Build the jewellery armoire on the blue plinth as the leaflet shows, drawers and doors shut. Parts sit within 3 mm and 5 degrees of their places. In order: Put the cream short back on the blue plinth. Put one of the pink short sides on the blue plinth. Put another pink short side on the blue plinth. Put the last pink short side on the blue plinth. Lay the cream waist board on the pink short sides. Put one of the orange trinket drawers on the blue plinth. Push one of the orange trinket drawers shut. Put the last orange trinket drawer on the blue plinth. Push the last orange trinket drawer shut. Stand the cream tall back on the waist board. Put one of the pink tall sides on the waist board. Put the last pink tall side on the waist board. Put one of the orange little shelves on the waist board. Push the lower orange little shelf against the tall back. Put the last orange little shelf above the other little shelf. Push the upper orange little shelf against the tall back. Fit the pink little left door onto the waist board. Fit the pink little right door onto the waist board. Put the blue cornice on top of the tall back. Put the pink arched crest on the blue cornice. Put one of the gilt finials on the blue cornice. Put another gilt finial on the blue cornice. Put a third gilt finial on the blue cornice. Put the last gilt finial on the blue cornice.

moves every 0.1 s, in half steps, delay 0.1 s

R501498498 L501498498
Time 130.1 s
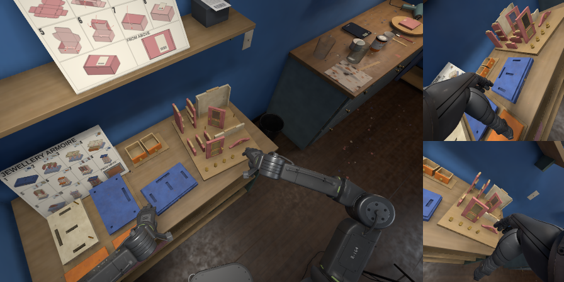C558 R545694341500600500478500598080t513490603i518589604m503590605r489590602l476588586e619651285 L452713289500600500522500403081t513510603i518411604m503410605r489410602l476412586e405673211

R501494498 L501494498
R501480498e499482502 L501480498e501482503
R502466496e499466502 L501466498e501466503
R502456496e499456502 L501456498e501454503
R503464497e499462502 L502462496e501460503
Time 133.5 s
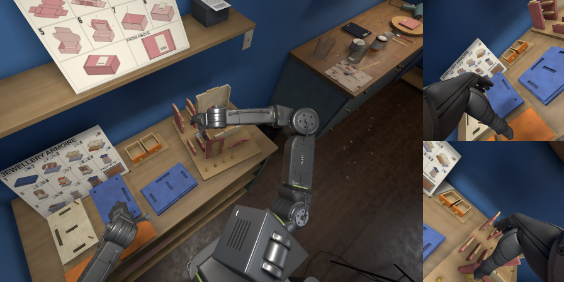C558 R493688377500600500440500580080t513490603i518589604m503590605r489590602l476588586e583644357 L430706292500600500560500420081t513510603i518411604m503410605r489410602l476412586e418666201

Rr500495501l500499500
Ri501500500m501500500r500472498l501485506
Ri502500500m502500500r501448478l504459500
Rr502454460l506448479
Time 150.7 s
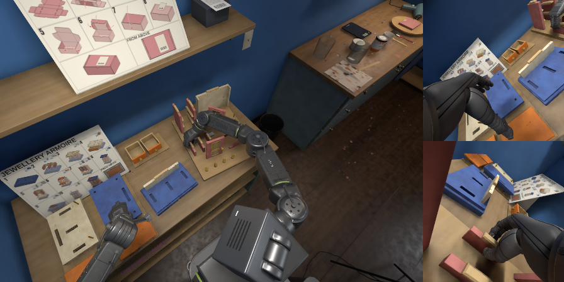C558 R481750396500600501412501452017t513523604i520553605m506553605r492534555l482533550e557693364 L430706292500600500560500420081t513510603i518411604m503410605r489410602l476412586e418666201

Rt499504500i500495500m500495500
Rt500504500i500494500m500495500
Rt500504500i500494500m500494500
Rt501506498i499497498m499497498
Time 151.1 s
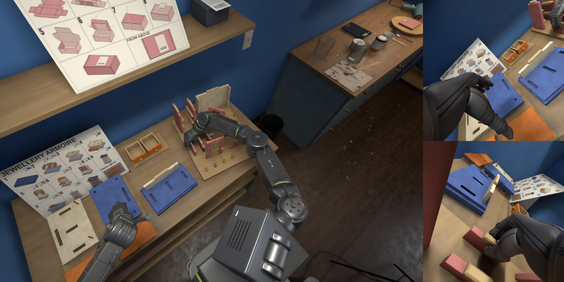C558 R481751396500600500412500452009t512526605i520548606m506548606r492534555l482533550e556693363 L430706292500600500560500420081t513510603i518411604m503410605r489410602l476412586e418666201

Rt502521492i498491496m499491495r500500498l501500499
Rt504534483i497486492m498486491l501500498
Rt505536480i496483491m498484490r500500497
Ri495482492m497483490l501500498
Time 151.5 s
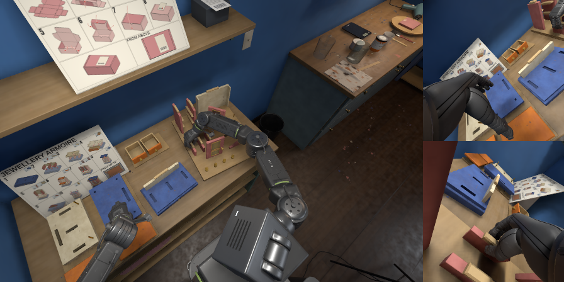C558 R481751396500600500412500452006t513528604i521547605m508547605r492534554l482533548e556693363 L430706292500600500560500420081t513510603i518411604m503410605r489410602l476412586e418666201

Rr500500498l501500498
Rr500500498
Ri494482491r500500498l500500498
R503498499
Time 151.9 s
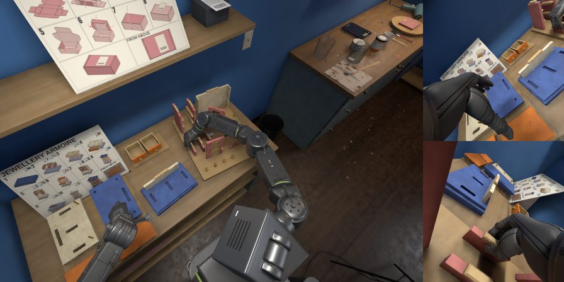C558 R481751396500600500412500452006t513528604i522547606m506547605r492534551l483533546e556693363 L430706292500600500560500420081t513510603i518411604m503410605r489410602l476412586e418666201

Rr500500498l500500498
R503494499
R503476499
R503452495t506534481i498481490m498482490r500501498l500501499
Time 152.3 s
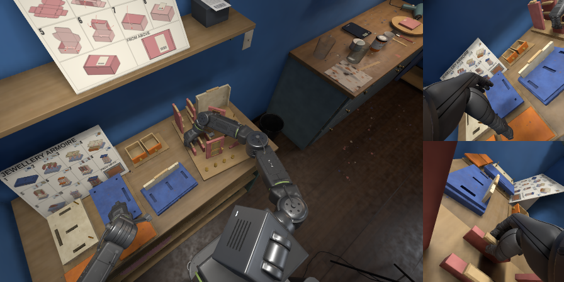C558 R481751396500600500412500452006t512529604i518547605m506547605r492533549l482533544e556693363 L430706292500600500560500420081t513510603i518411604m503410605r489410602l476412586e418666201

R503422479
R502404457500498500500
R502416419500496500500e553454514
R502440386500494500500e561458511
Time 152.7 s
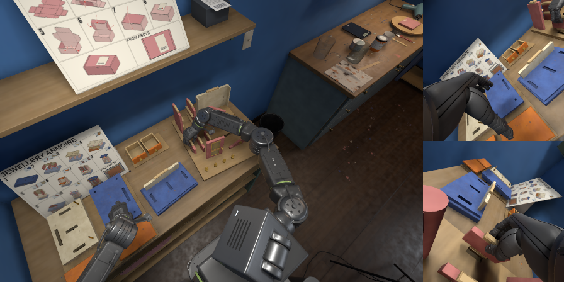C558 R481740392500600501412501452006t512529604i520547605m506547605r492534548l482534543e560689365 L430706292500600500560500420081t513510603i518411604m503410605r489410602l476412586e418666201

R502470362500494500500
R503488350498494499500
R501500344498494499500
R501504344498492499500
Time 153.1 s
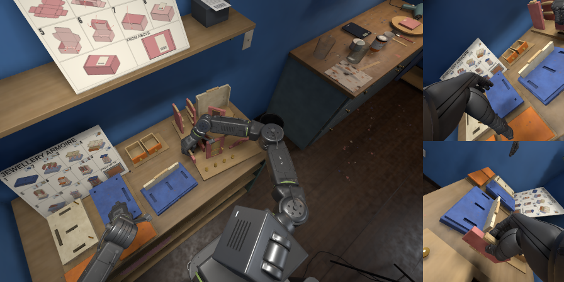C558 R480734372501600502414501449006t512529604i520547605m506547605r492534548l482534543e569683366 L430706292500600500560500420081t513510603i518411604m503410605r489410602l476412586e418667201

R495506344498492499500e496486500
R485506346498490499500e476484500
R466508350498490499500e444488496
R445510360498490499500e418492491
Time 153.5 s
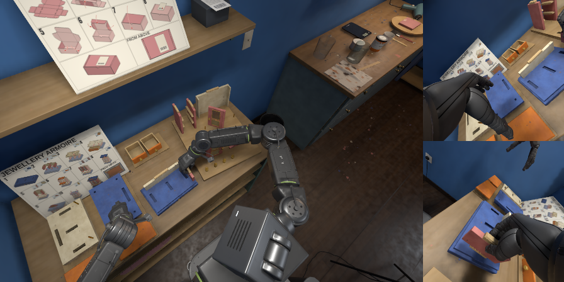C558 R479735349501600502416502446006t512529604i520547605m506547605r492534548l482534543e571681366 L430706292500600500560500420081t513510603i518411604m503410605r489410602l476412586e418666201

R417510380498490499500e391496483
R393510402498488499500e369504473
R373508426498488499500
R364508446500488500500
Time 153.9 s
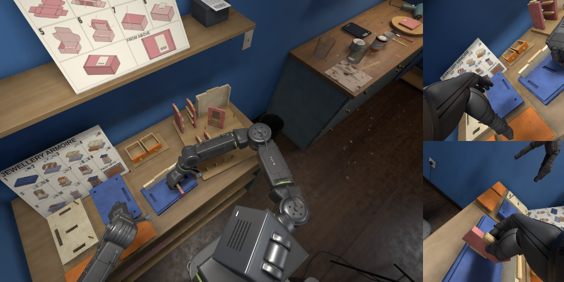C558 R466737331502600501419503441006t512529604i520547605m506547605r492534548l482534543e556680364 L430706292500600500560500420081t513510603i518411604m503410605r489410602l476412586e418666201

R363508459499490502500
R370510466499492502500
R399516475499494502500
R431524483
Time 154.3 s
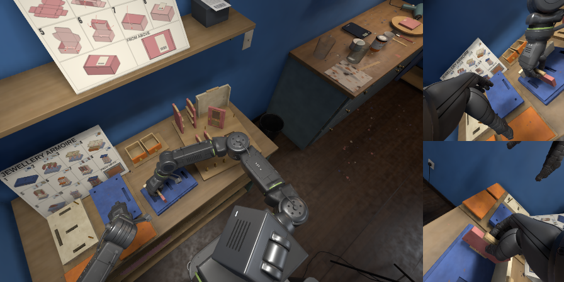C558 R444739324503600501423503436006t512529604i520547605m506547605r492534548l482534543e534684356 L429706292500600500560500420081t513510603i518411604m503410605r489410602l476412586e418666201

R462520491
hold
hold
Rt507534481i496482491m498481488r500501499l500501500
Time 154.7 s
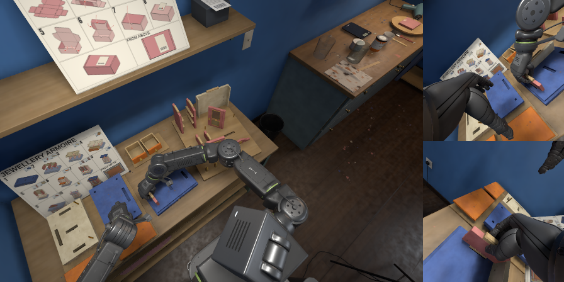C558 R437742323503600501424503436006t512529604i520547605m506547605r492534548l482534543e526688349 L429706292500600500560500420081t513510603i518411604m503410605r489410602l476412586e418666201

hold
hold
R504500502501500503500
R504502502500502504500
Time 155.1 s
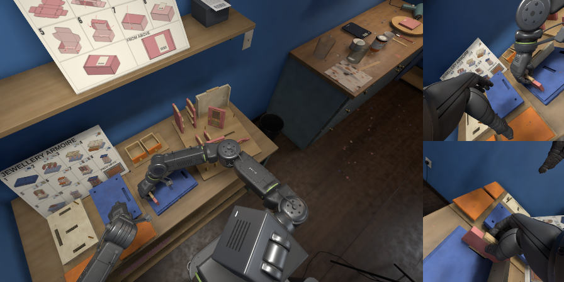C558 R437742323502600501424502436005t512528604i522546605m506547605r492535547l482535543e525688349 L429706292500600500560500420081t513510603i518411604m503410605r489410602l476412586e418666201

R503502503499502506500e503502503
R503502503497504505500e505498504
R503502503497504505500e503504503
R504506502498502504500e504506502
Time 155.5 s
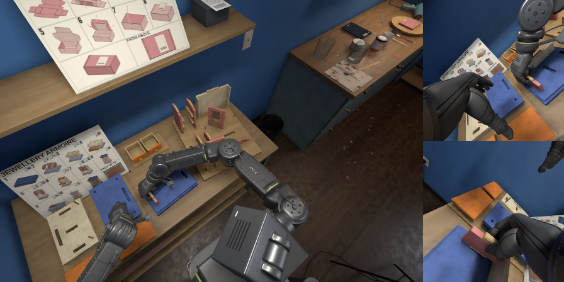C558 R437743323500600500423500437005t512528604i522546605m506547605r492535547l482535543e526688350 L430706292500600500560500420081t513510603i518411604m503410605r489410602l476412586e418666201

R503508499
R503510499
R503510499
R503510499
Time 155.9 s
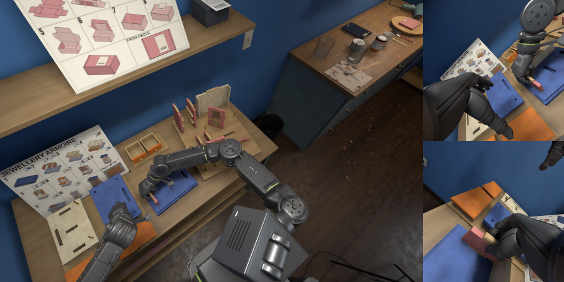C558 R437744323499600500422499437005t512528604i522546605m506547605r492535547l482535543e527689350 L429706292500600500560500420081t513510603i518411604m503410605r489410602l476412586e418666201

R504510500
R504510500
R504508500
hold
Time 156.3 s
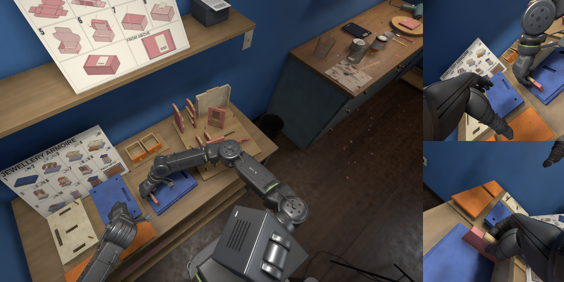C558 R437746323499600500422499437005t513528604i522546605m505547605r492535547l482535543e527690350 L429706292500600500560500420081t513510603i518411604m503410605r489410602l476412586e418666201

hold
Rt505527488i495486494m499486492r500501500
Rt502510497i498495498m500495498
Rt500499500i501500500m501500500r500499500
Rt500499500i501501500m502501500r500499500
